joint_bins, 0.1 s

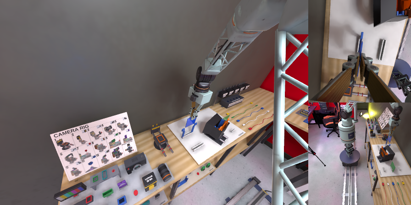R joints -24 34 106 0 40 55, 706 301 245, 0 0 -100, -52 -85 0, 2. Torso joints 221. Base. Camera 55 255 815, 69 41 -60, 51 -86 0

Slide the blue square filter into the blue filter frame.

128 129 130 128 125 128 0 128 128 128 128
